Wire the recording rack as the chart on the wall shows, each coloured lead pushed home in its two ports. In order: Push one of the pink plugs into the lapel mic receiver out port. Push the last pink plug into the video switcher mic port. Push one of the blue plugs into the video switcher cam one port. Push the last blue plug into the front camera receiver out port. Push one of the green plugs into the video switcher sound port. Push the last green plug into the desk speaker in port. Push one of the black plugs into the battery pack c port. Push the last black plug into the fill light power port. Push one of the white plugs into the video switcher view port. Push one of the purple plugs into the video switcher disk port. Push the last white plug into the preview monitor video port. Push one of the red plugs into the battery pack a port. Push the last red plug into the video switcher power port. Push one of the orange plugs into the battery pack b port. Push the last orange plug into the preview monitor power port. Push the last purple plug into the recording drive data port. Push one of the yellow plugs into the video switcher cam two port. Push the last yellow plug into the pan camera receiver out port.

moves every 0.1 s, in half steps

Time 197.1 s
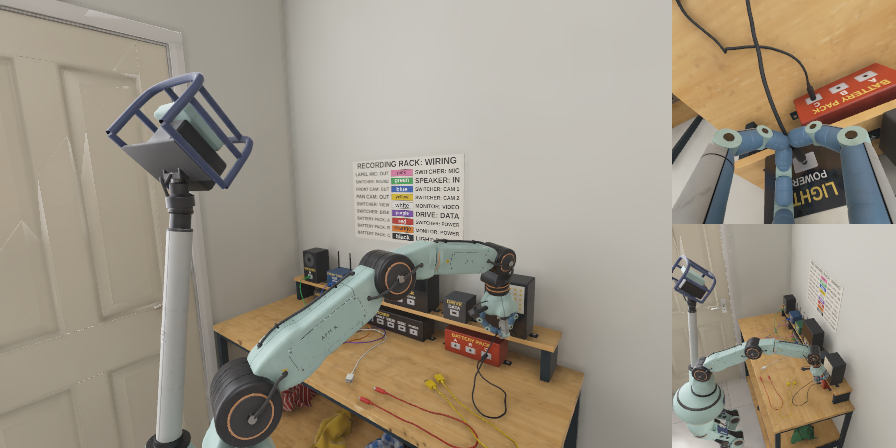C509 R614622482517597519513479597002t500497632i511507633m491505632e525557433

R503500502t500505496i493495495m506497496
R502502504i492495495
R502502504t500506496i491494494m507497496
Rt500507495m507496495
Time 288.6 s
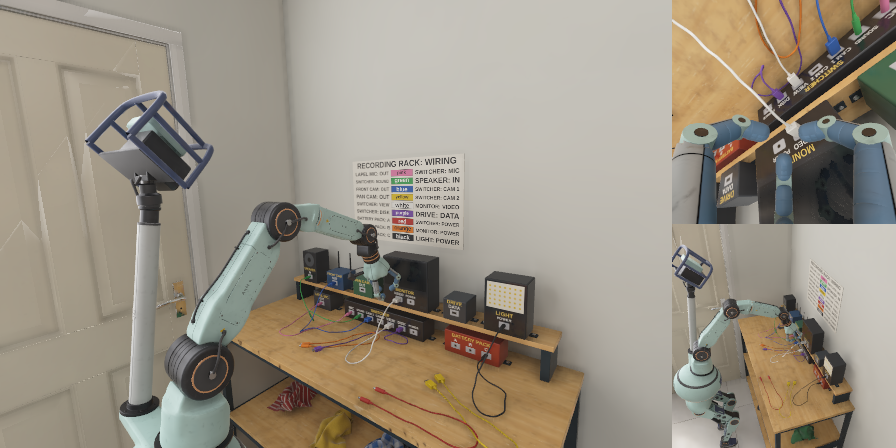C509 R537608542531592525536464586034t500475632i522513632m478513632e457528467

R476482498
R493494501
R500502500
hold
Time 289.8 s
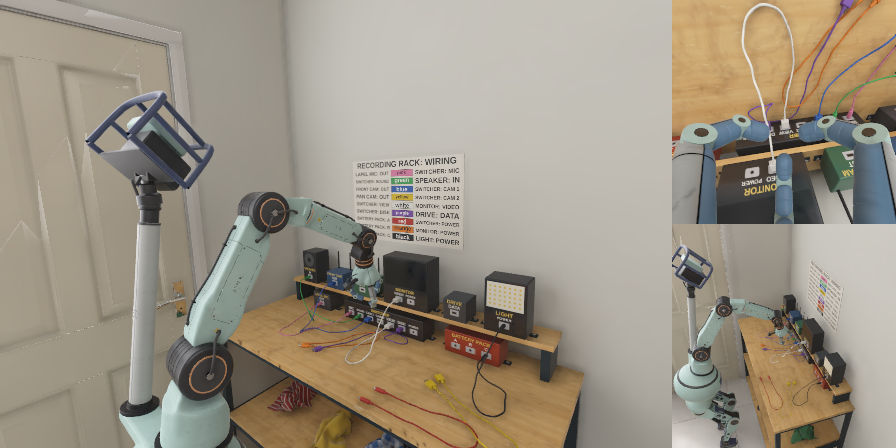C509 R521610528506596529468475591034t500475632i522513632m478513632e453522458

R476516470487412499500
R475518472489412496500
R473522471488414493500
R470528467489414491500
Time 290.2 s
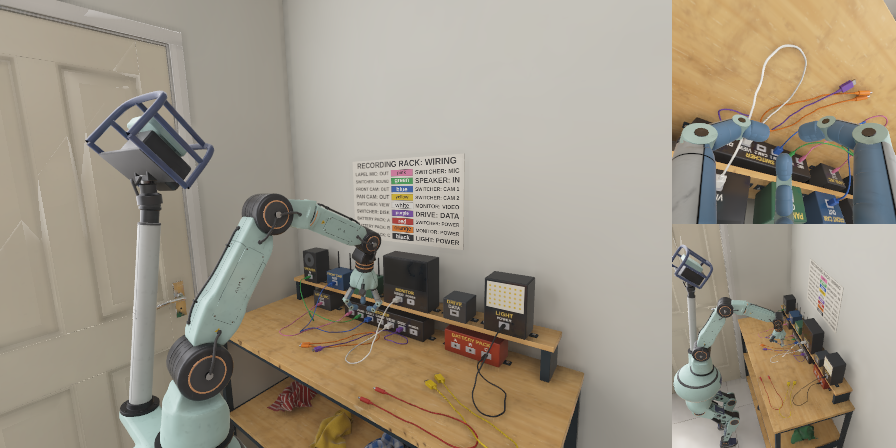C509 R515615521493598519417484553034t500475632i522513632m478513632e455523459

R470530467491420492500
R480520479494450494500
R492506493
hold
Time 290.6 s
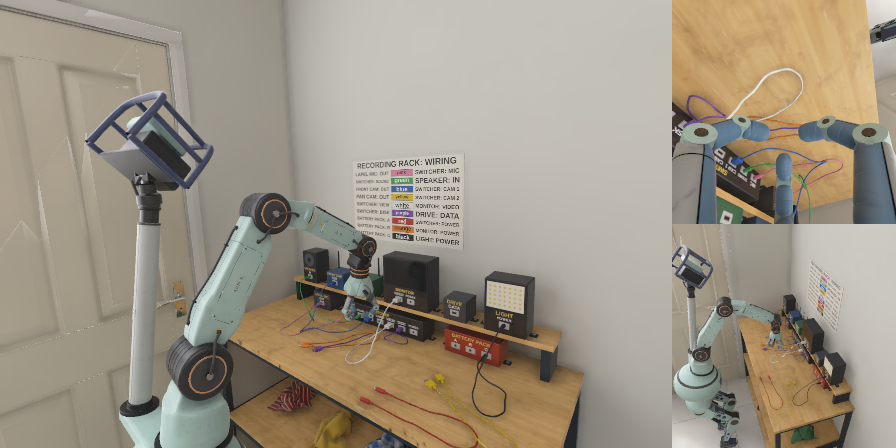C509 R511619516492599511402490518034t500475632i522513632m478513632e454523459

R500500500500500500500
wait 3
B500497500
B500491500
B500485500
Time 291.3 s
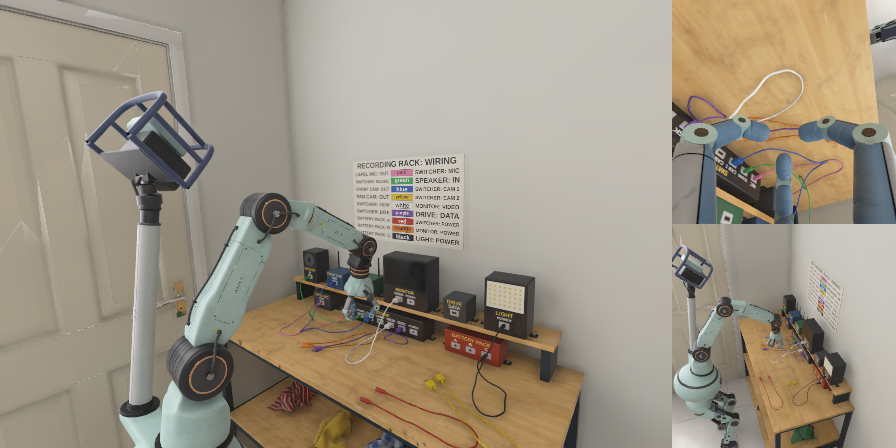C509 R511619516492599511402490518034t500475632i522513632m478513632e455523458

R504500498 B500480500
B500476500
B500472500
B500469499
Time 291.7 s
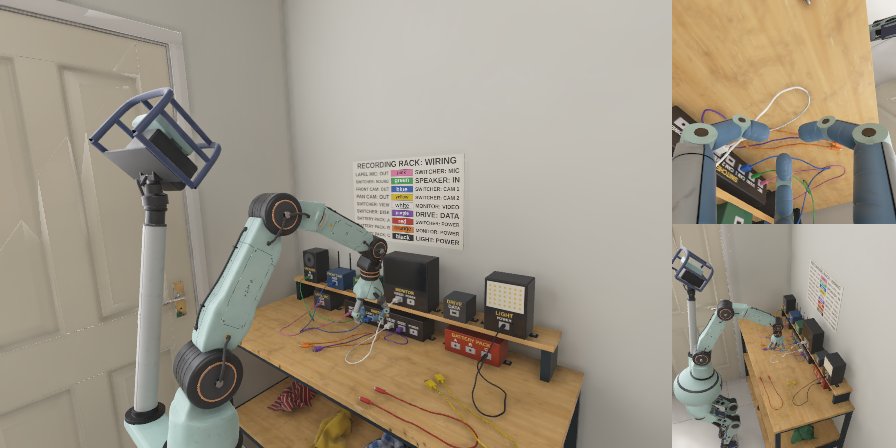C509 R519619509492599511402490518034t500475632i522513632m478513632e463523451

B500466499
B500465500
B500465500
B500466500
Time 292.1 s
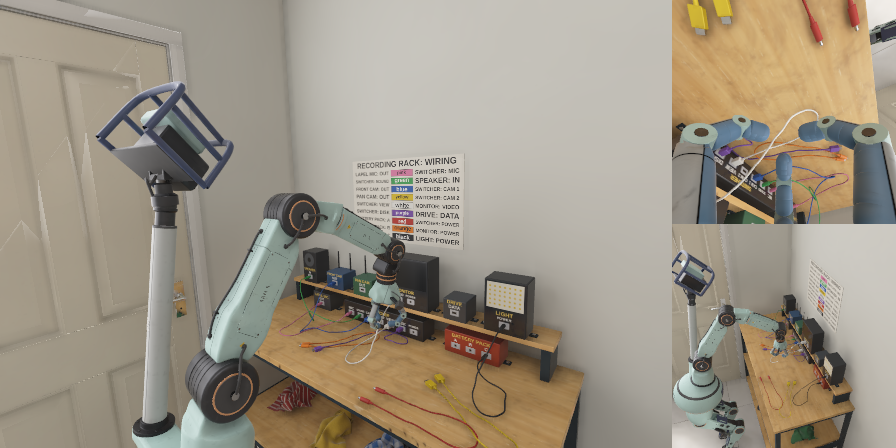C509 R531619498492599511402490518034t500475632i522513632m478513632e474523441

B500468500
B500471500
B500475500
B500479500
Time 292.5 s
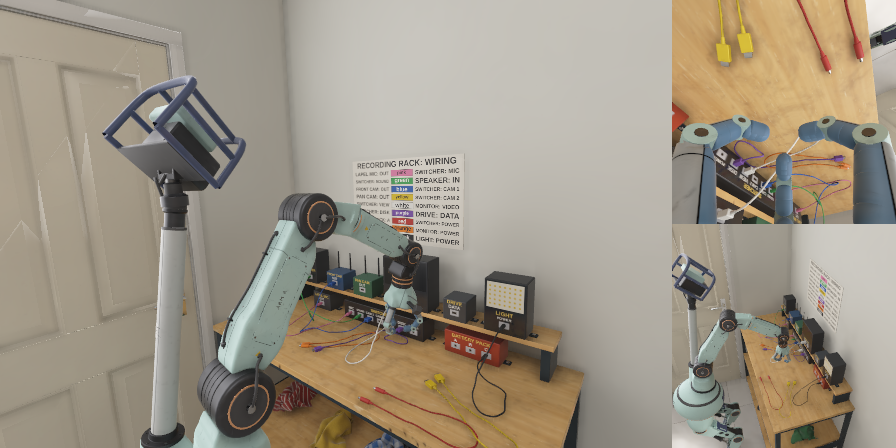C509 R541619489491599511402489518034t500475632i522513632m478513632e484523432

B500484499
B500490499
hold
hold
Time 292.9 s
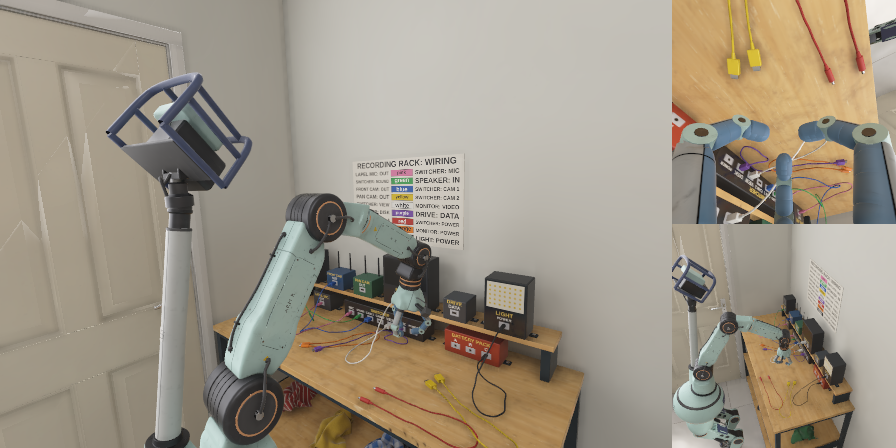C509 R544619486491599512402489518034t500475632i522513632m478513632e487523428

hold
hold
hold
hold
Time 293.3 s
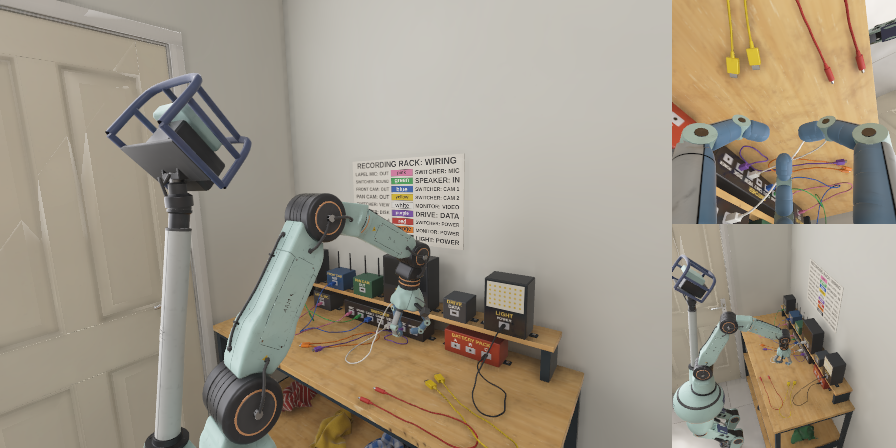C509 R544619486492599511402490518034t500475632i522513632m478513632e487523429

hold
R476522482
R450548462
R434562451
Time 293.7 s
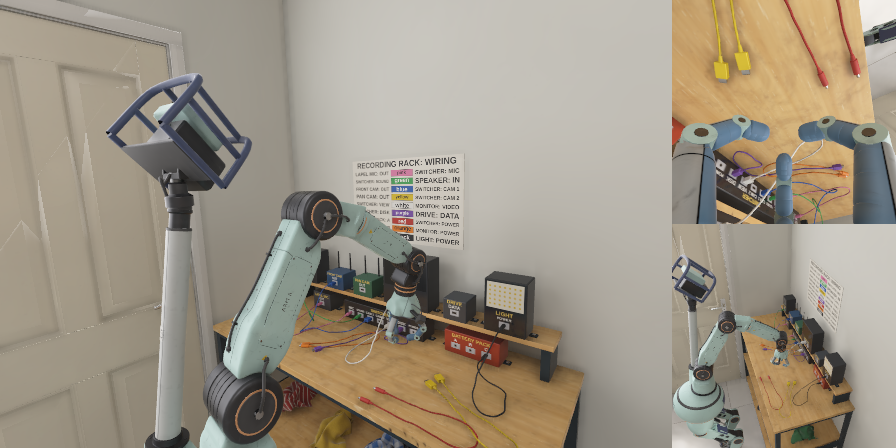C509 R539624482491599512402489518034t500475632i522513632m478513632e485521427

R428568448
R438568455
R454566464
R475556479
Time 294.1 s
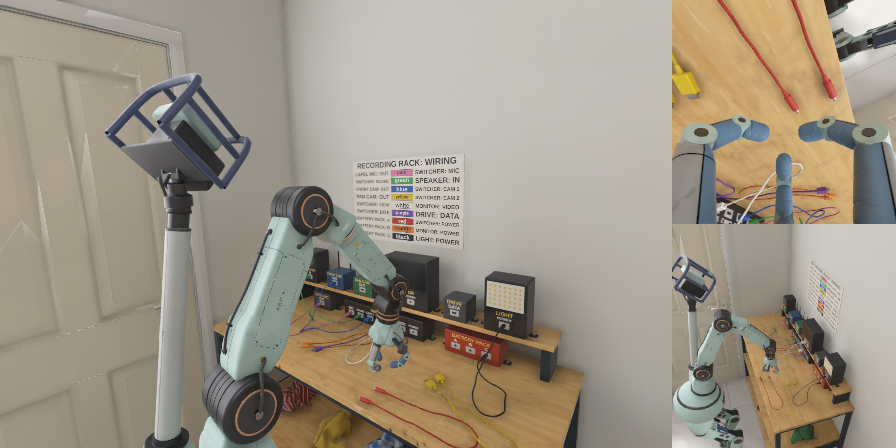C509 R526639472492599512402490518034t500475632i522513632m478513632e481519424

R489546491
R497526498
hold
hold
